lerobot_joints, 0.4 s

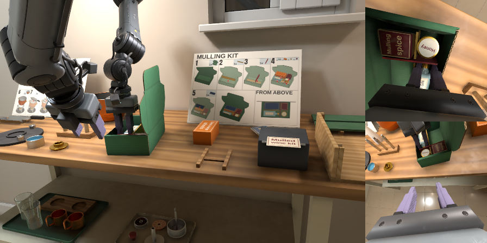R joints 30 50 -127 119 27 -28 -149, 102 -75 131, 19 60 -78, 89 -44 -12, 50. L joints 55 24 -128 101 -41 -40 -137, 203 133 43, 0 0 -100, -89 45 0, 25. Torso joints 782. Base. Camera 137 -738 336, 28 91 -30, 95 -31 -6
{"right_j1.pos": 30.3, "right_j2.pos": 50.3, "right_j3.pos": -126.9, "right_j4.pos": 119.5, "right_j5.pos": 27.4, "right_j6.pos": -28.3, "right_j7.pos": -149.0, "right_grip.pos": 53, "left_j1.pos": 55.4, "left_j2.pos": 24.1, "left_j3.pos": -128.4, "left_j4.pos": 100.8, "left_j5.pos": -40.6, "left_j6.pos": -39.6, "left_j7.pos": -137.2, "left_grip.pos": 26, "t1.pos": 781.6, "forward.pos": 0.0, "left.pos": 0.0, "turn_left.pos": 0.0}

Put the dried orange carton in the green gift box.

{"right_j1.pos": 30.3, "right_j2.pos": 50.3, "right_j3.pos": -126.9, "right_j4.pos": 119.5, "right_j5.pos": 27.4, "right_j6.pos": -28.3, "right_j7.pos": -149.0, "right_grip.pos": 53, "left_j1.pos": 59.4, "left_j2.pos": 28.6, "left_j3.pos": -125.9, "left_j4.pos": 113.4, "left_j5.pos": -46.9, "left_j6.pos": -42.0, "left_j7.pos": -129.9, "left_grip.pos": 26, "t1.pos": 781.6, "forward.pos": 0.1, "left.pos": -0.1, "turn_left.pos": 0.0}
